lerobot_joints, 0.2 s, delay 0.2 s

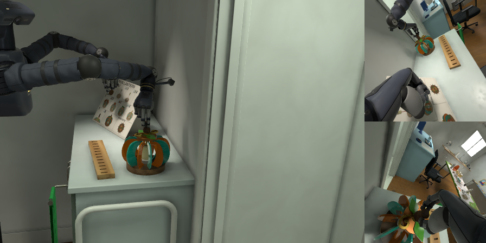R joints 104 23 -115 62 90 -111 145, 611 -283 1151, 0 0 -100, -39 -92 1, 19, tips 14 29 124, 23 63 126, 6 63 125, -10 43 56, -22 42 51. L joints 127 58 -130 105 -49 49 137, 500 221 1181, 0 0 -100, -34 94 0, 0, tips 21 -44 80, 17 -48 125, 6 -43 74, -10 -40 66, -22 -39 59. Torso joints 830. Base. Camera 306 -1689 1592, 30 91 -28, 95 -30 5
{"right_j1.pos": 103.7, "right_j2.pos": 23.0, "right_j3.pos": -114.7, "right_j4.pos": 61.9, "right_j5.pos": 89.8, "right_j6.pos": -110.8, "right_j7.pos": 145.1, "right_grip.pos": 19, "right_thumb_x.pos": 14.4, "right_thumb_y.pos": 29.5, "right_thumb_z.pos": 124.0, "right_index_x.pos": 23.5, "right_index_y.pos": 62.5, "right_index_z.pos": 125.5, "right_middle_x.pos": 5.9, "right_middle_y.pos": 63.5, "right_middle_z.pos": 124.9, "right_ring_x.pos": -9.9, "right_ring_y.pos": 43.1, "right_ring_z.pos": 56.1, "right_little_x.pos": -21.9, "right_little_y.pos": 41.7, "right_little_z.pos": 50.8, "left_j1.pos": 126.9, "left_j2.pos": 58.2, "left_j3.pos": -129.9, "left_j4.pos": 104.8, "left_j5.pos": -48.9, "left_j6.pos": 48.8, "left_j7.pos": 136.9, "left_grip.pos": 0, "left_thumb_x.pos": 21.4, "left_thumb_y.pos": -44.1, "left_thumb_z.pos": 80.4, "left_index_x.pos": 17.1, "left_index_y.pos": -48.3, "left_index_z.pos": 124.7, "left_middle_x.pos": 6.3, "left_middle_y.pos": -43.3, "left_middle_z.pos": 74.2, "left_ring_x.pos": -10.2, "left_ring_y.pos": -39.8, "left_ring_z.pos": 66.2, "left_little_x.pos": -21.9, "left_little_y.pos": -38.6, "left_little_z.pos": 59.4, "t1.pos": 829.6, "forward.pos": 0.0, "left.pos": 0.0, "turn_left.pos": 0.0}

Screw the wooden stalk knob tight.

{"right_j1.pos": 104.7, "right_j2.pos": 25.3, "right_j3.pos": -114.8, "right_j4.pos": 67.1, "right_j5.pos": 87.1, "right_j6.pos": -108.1, "right_j7.pos": 140.8, "right_grip.pos": 17, "right_thumb_x.pos": 14.5, "right_thumb_y.pos": 28.5, "right_thumb_z.pos": 124.0, "right_index_x.pos": 23.6, "right_index_y.pos": 63.6, "right_index_z.pos": 125.5, "right_middle_x.pos": 5.9, "right_middle_y.pos": 64.5, "right_middle_z.pos": 125.0, "right_ring_x.pos": -10.0, "right_ring_y.pos": 43.3, "right_ring_z.pos": 56.0, "right_little_x.pos": -21.2, "right_little_y.pos": 40.9, "right_little_z.pos": 51.5, "left_j1.pos": 127.0, "left_j2.pos": 58.2, "left_j3.pos": -129.9, "left_j4.pos": 104.9, "left_j5.pos": -49.0, "left_j6.pos": 48.7, "left_j7.pos": 137.1, "left_grip.pos": 0, "left_thumb_x.pos": 22.0, "left_thumb_y.pos": -44.7, "left_thumb_z.pos": 81.1, "left_index_x.pos": 17.0, "left_index_y.pos": -48.2, "left_index_z.pos": 125.0, "left_middle_x.pos": 6.3, "left_middle_y.pos": -43.3, "left_middle_z.pos": 74.2, "left_ring_x.pos": -9.4, "left_ring_y.pos": -39.5, "left_ring_z.pos": 66.7, "left_little_x.pos": -21.8, "left_little_y.pos": -38.6, "left_little_z.pos": 59.3, "t1.pos": 829.7, "forward.pos": 0.0, "left.pos": 0.0, "turn_left.pos": 0.0}
